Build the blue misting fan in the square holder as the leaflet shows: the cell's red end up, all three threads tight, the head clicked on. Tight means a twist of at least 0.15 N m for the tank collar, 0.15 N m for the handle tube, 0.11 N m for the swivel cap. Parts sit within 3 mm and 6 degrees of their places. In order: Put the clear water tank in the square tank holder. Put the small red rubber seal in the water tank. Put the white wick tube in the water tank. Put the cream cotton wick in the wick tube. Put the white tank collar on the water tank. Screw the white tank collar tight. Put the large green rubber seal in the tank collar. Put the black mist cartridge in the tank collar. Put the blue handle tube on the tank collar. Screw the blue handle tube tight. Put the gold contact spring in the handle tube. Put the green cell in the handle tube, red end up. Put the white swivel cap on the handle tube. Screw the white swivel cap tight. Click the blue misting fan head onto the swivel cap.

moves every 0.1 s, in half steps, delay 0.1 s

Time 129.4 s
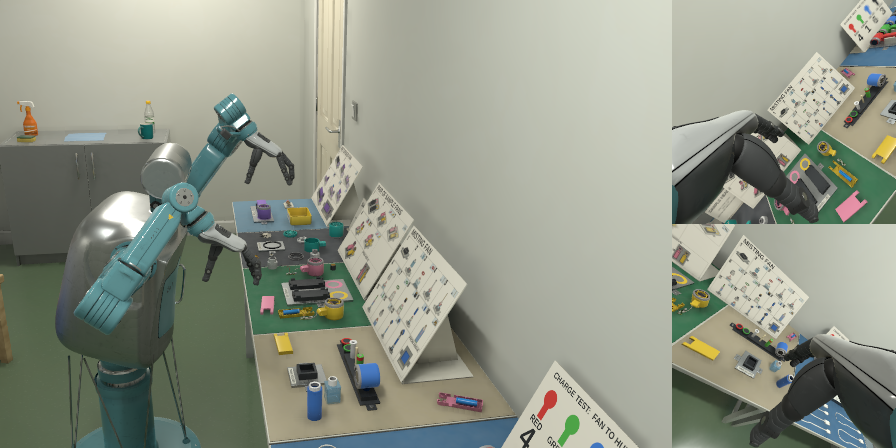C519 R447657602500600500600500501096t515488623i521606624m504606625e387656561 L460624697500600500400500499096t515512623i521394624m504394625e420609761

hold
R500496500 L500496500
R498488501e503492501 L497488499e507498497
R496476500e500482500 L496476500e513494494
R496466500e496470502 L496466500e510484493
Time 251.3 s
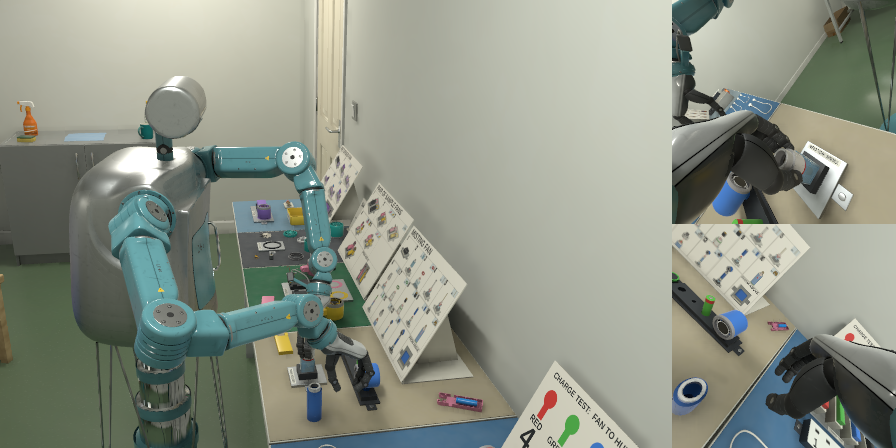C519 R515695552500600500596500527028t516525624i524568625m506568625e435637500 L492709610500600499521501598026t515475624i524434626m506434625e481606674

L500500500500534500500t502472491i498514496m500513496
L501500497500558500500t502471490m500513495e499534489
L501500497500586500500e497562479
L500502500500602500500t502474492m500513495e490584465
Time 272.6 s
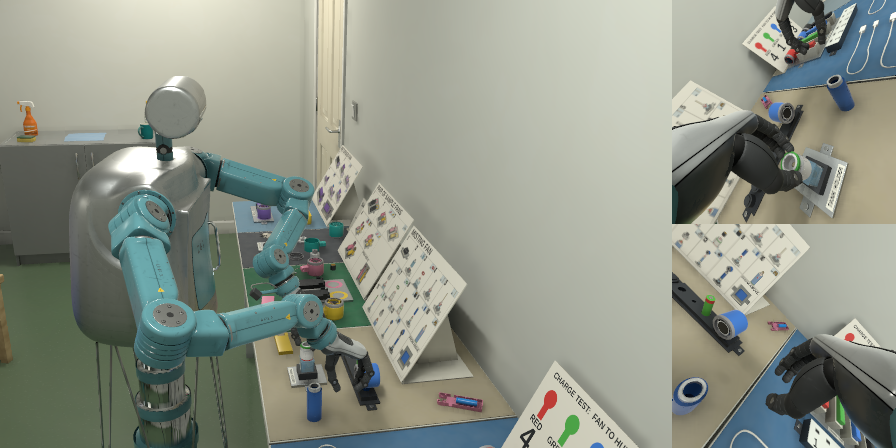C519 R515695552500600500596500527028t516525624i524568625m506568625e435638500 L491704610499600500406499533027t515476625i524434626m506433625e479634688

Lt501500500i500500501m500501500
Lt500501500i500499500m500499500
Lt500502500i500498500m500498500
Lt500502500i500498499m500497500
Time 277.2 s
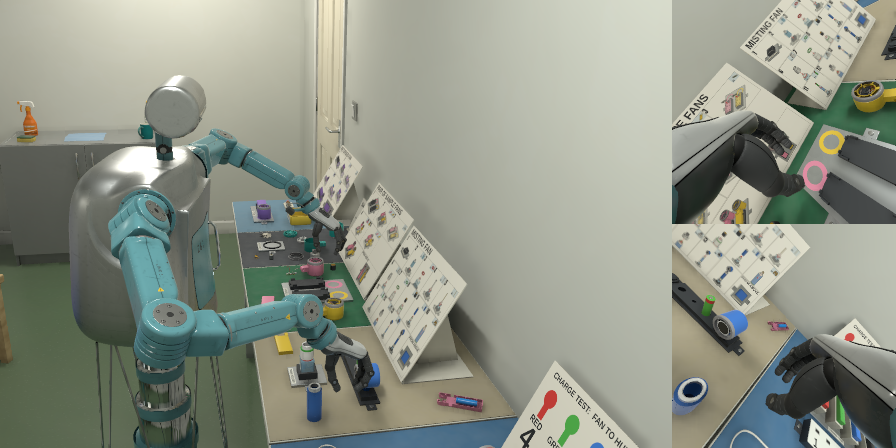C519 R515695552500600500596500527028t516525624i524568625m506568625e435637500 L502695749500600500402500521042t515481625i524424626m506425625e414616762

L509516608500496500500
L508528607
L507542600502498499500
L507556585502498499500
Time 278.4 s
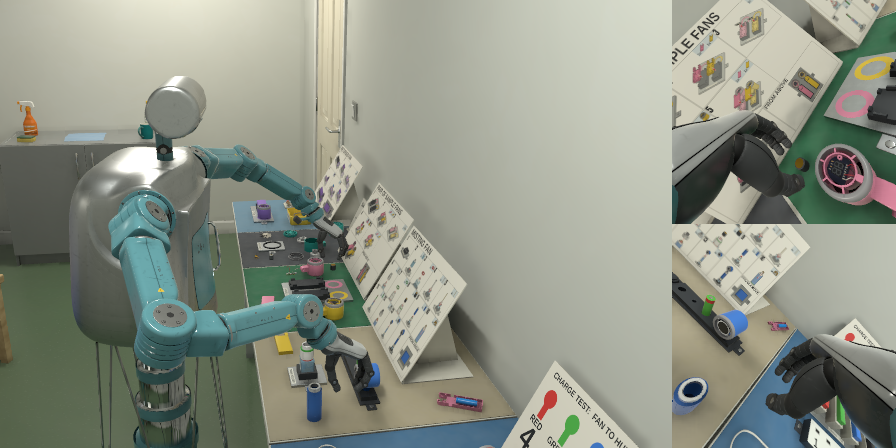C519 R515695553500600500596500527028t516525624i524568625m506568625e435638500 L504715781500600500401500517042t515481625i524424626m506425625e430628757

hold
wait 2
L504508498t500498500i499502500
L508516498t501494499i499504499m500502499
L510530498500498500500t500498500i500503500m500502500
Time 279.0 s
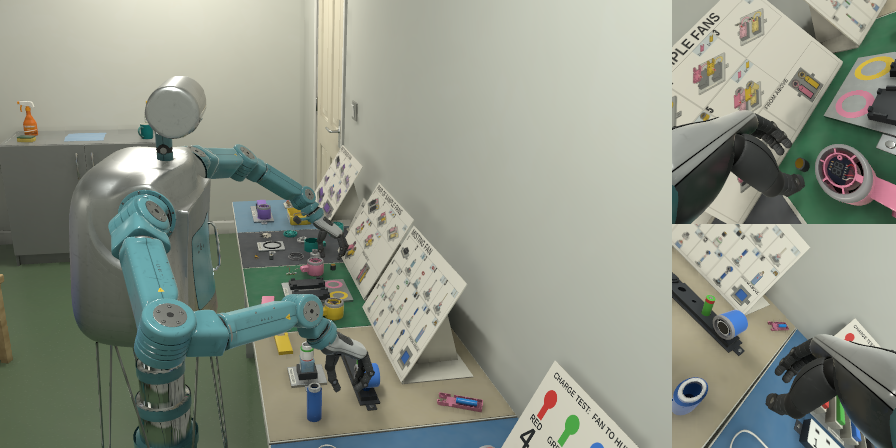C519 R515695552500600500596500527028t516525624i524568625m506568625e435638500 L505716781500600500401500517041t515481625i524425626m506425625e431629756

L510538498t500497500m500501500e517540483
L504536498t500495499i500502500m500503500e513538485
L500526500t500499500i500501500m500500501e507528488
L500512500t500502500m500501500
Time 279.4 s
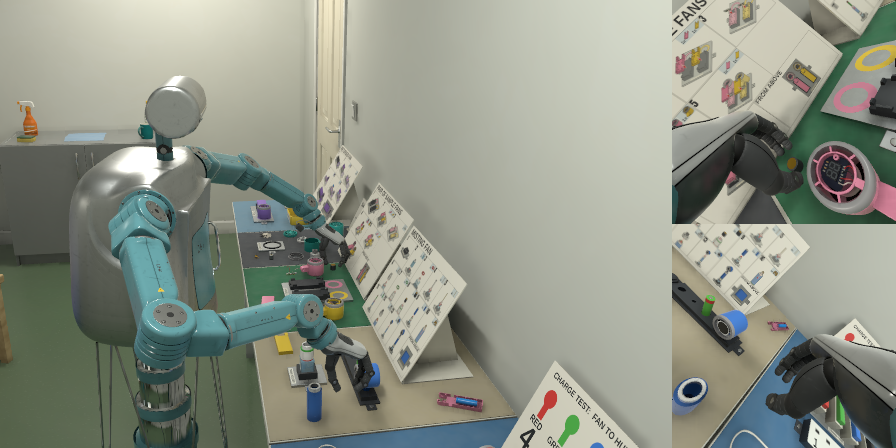C519 R515695552500600500596500527028t516525624i524568625m506568625e435637500 L506722780500600500401500516033t515476624i524428625m506427625e434636753

Li500499500
hold
hold
Lt500497500i500503500m500502500
Lt500495500i500505500m500504500
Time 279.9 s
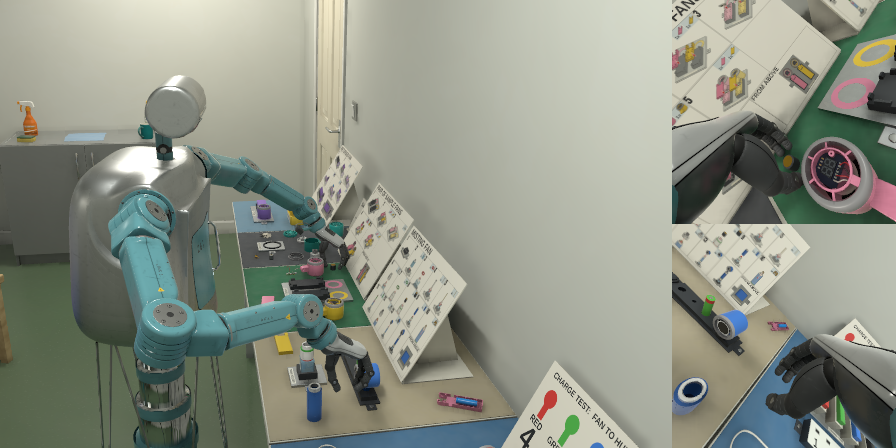C519 R515695552500600500596500527028t516525624i524568625m506568625e435637500 L506723780500600500401500516035t515478624i524428625m506428625e434636753

L503500501i500505500m500504500
Lt500496500i500505500m500504500
Lt500496500i500505500m500504500
Lt500496500i500505500m500504500
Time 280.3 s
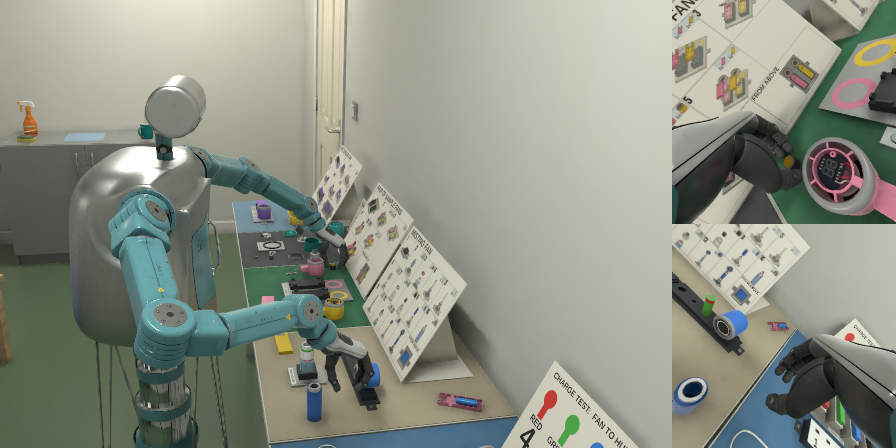C519 R515695552500600500596500527028t516525624i524568625m506568625e435637500 L506724781500600500401500516024t515473624i524434625m506433625e434637753

Lt500496500i500505500m500504500
Lt500496500i500505500m500504500
Lt500496500i500505500m500504500
Lt500496500i500506500m500504500
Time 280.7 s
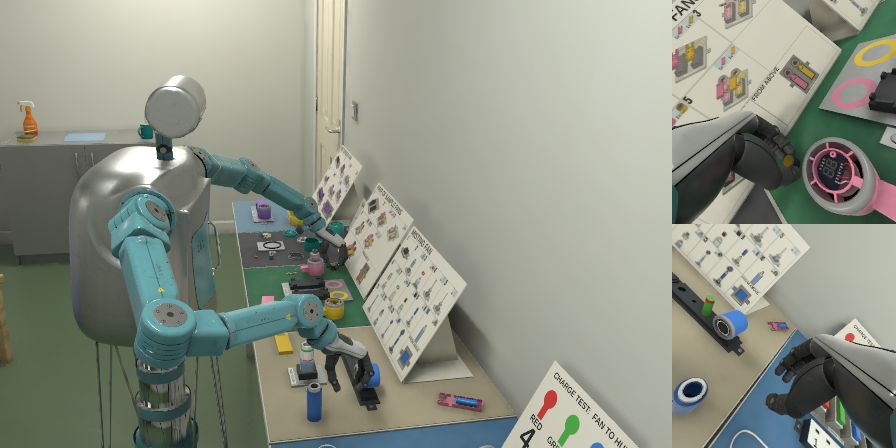C519 R515695552500600500596500527028t516525624i524568625m506568625e435637500 L506723780500600500401500516016t515469624i524439626m506437625e434637753

Lt500501500i500501500m500504500
Lt500498499i499502499m500501500
Lt500493498i499504498m500501499
Lt501490498m500501499
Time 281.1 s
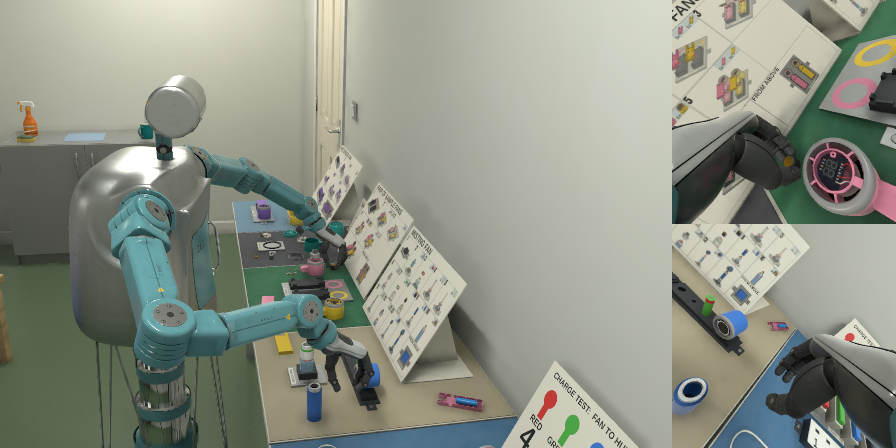C519 R515695552500600500596500527028t516525624i524568625m506568625e435637500 L506723781500600500401500516014t515469624i524441626m506439625e434637753

Lt501493498
hold
hold
hold
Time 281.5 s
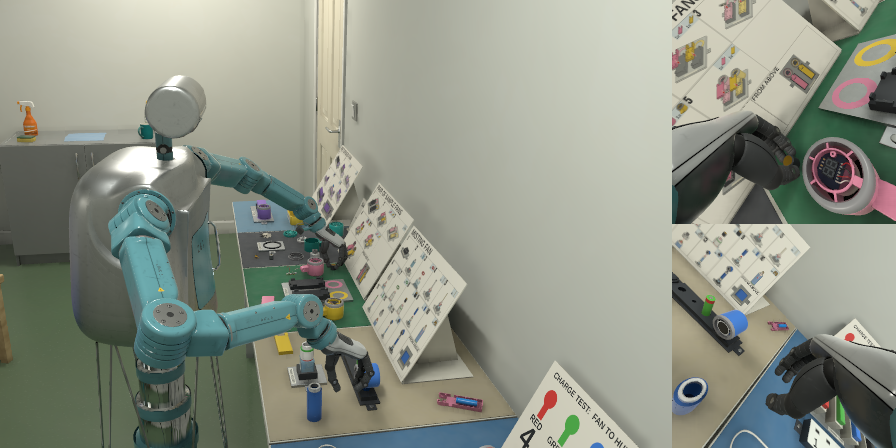C519 R515695552500600500596500527028t516525624i524568625m506568625e435637500 L506724781500600500401500516013t515468624i524441626m506439625e434637753

hold
Lt501494499m500503499
hold
Lt501493499
hold
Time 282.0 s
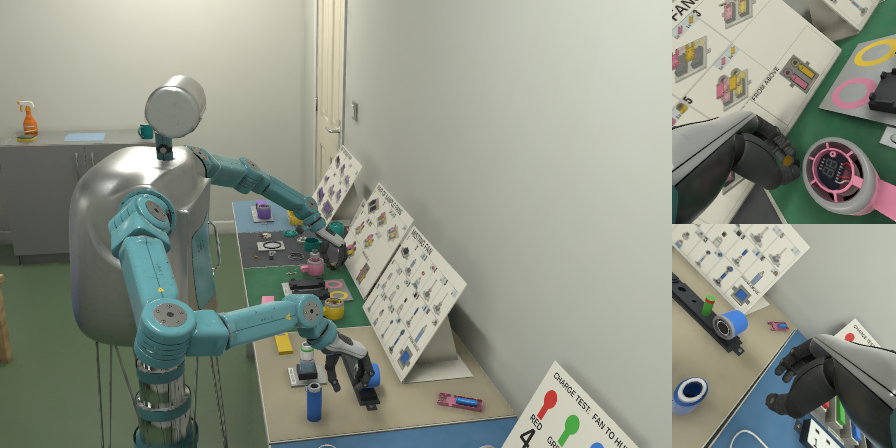C519 R515695552500600500596500527028t516525624i524568625m506568625e435637500 L506724781500600500401500516013t515468624i524441626m507439625e434637753

hold
L498486501
L500468500e481480516
L499440498500502500500
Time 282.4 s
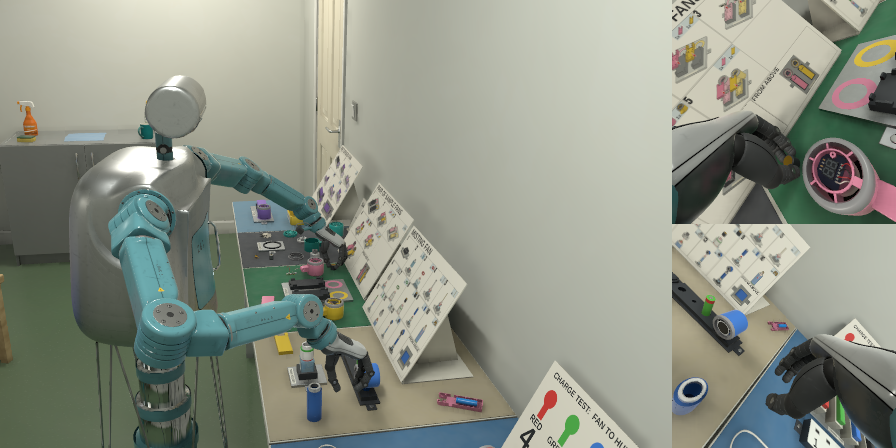C519 R515695552500600500596500527028t516525624i524568625m506568625e435637500 L506722781500600500401500516013t515468625i524441626m507439625e432634754

L498418492
L498400481500502500500
L496394469498504501500t501492498i499505499
L496396453
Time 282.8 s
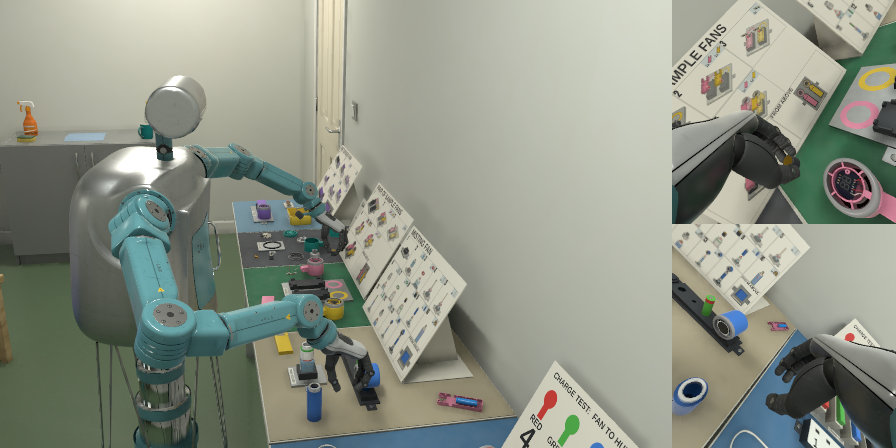C519 R515695552500600500596500527028t516525624i524568625m506568625e435637500 L506704778500600500402500518013t515468625i524441626m507439625e423622760

L494404441
L493418424500502500500
L493432409500504500500
L492450398
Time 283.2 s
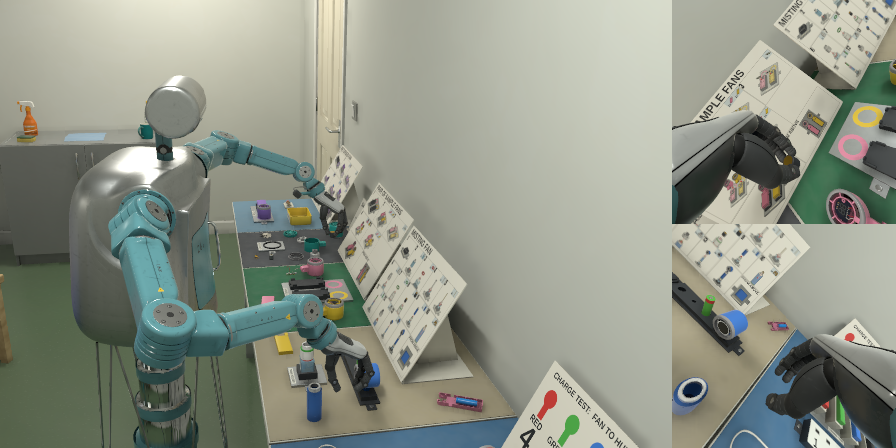C519 R515695552500600500596500527028t516525624i524568625m506568625e435637500 L505686766500600500402500519013t515468625i524441626m507439625e415616762

L491464392498502501500
L491480387498504501500
L491490385
L491498385498502501500
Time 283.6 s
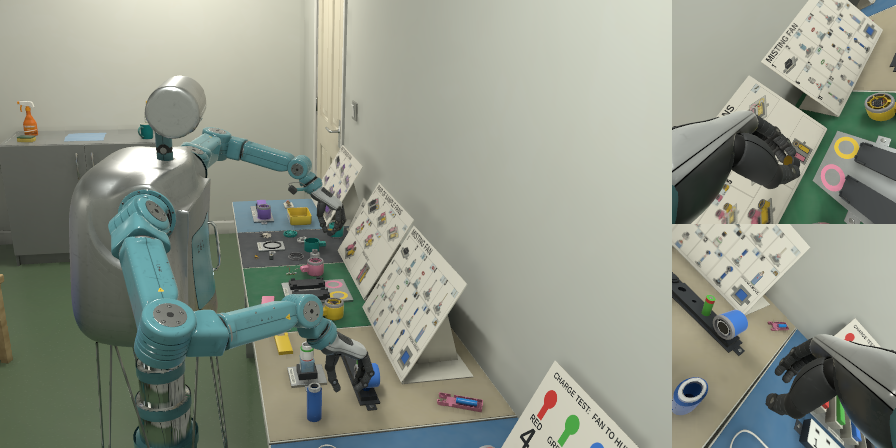C519 R515695552500600500596500527028t516525624i524568625m506568625e435637500 L503678741500600501402500522013t515468625i524441626m507439625e411614762

L491500385498502501500
L492500383498504501500
L492500383498504501500
L491500385
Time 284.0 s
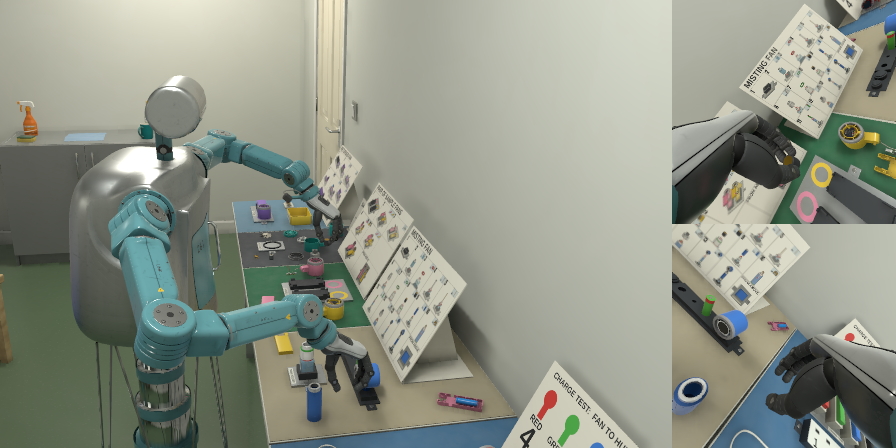C519 R515695552500600500596500527028t516525624i524568625m506568625e435637500 L501678717500600500403500524013t515468625i524441626m507439625e418617761

L491500385498502501500e568514484
L490500383498504501500
L491498385500504500500
L491502385
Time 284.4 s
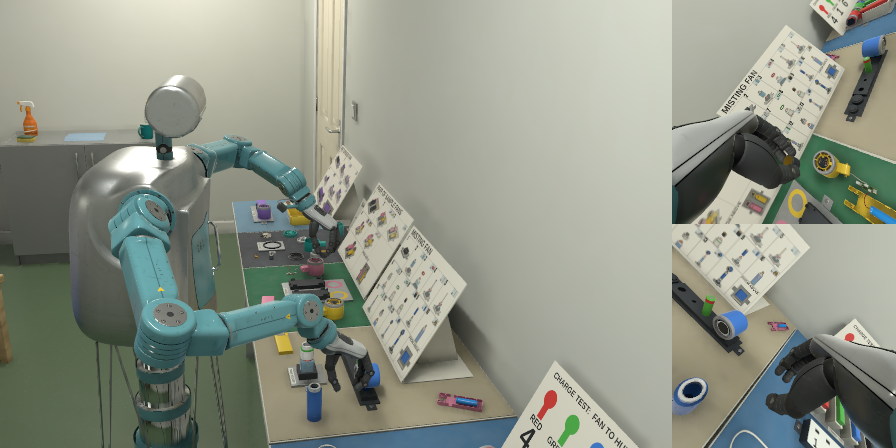C519 R515695552500600500596500527028t516525624i524568625m506568625e435637500 L498678692500600500403500526013t515468625i524441626m507439625e434621757

L491500385500502500500
L490500383500504500500e598526436
L490500383e598524426
L491500385500504500500e593524415
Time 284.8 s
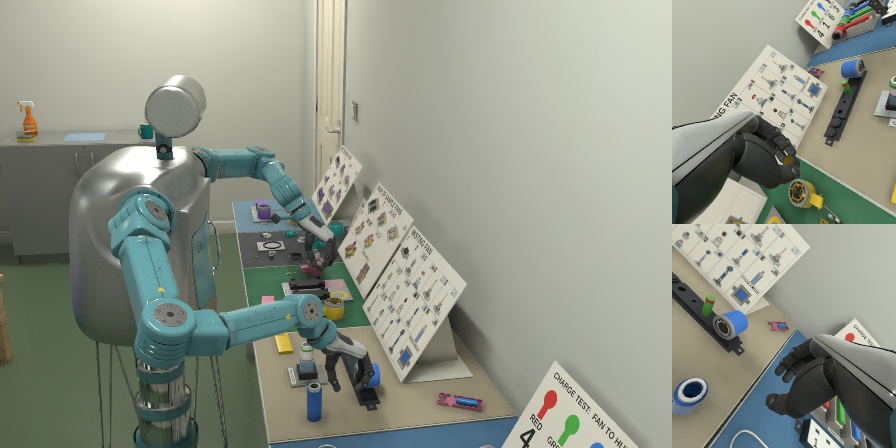C519 R515695553500600500596500527028t516525624i524568625m506568625e435638500 L496678668500600500404500528013t515468625i524441626m507439625e454627744

L491500385e584524406
L491502385e576522398
L491506385499504498500e566522390
L491512385e554524389
